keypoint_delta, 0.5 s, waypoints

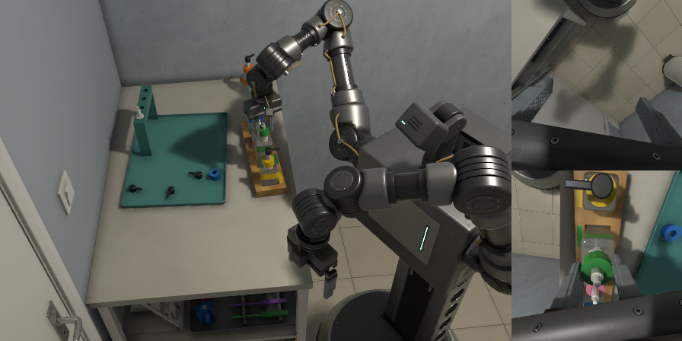R -15 1117 1304, 0 100 0, -90 0 -43, 37. L 85 998 670, 0 100 0, 58 0 -82, 110. Base. Camera 1289, -3 71 71, 100 4 0

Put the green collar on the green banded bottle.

R501507500493501452503501548 L500500500500500500500500500 B500500500
